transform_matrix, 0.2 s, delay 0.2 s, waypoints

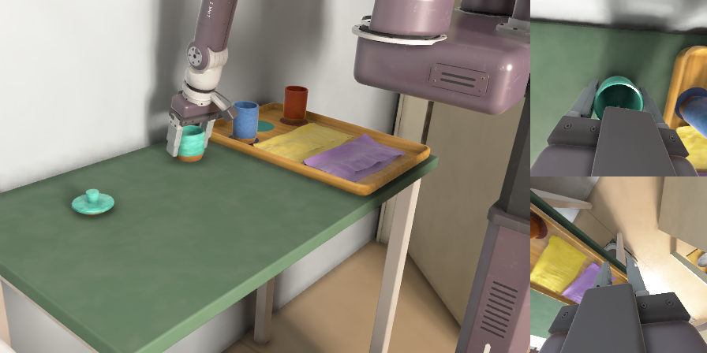R 304 -373 172, 0 0 -100, -60 -80 0, 30. L 545 129 27, 28 -4 -96, -12 -99 0, 69. Base. Camera -287 925 480, 55 -72 -41, -77 -63 6
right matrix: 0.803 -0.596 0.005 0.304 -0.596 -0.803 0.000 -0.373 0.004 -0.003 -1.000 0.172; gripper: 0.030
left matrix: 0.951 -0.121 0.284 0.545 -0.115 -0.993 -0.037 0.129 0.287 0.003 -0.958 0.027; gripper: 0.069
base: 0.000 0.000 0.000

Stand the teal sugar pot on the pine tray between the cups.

left matrix: 0.952 -0.122 0.281 0.545 -0.115 -0.993 -0.040 0.129 0.284 0.006 -0.959 0.036; gripper: 0.060
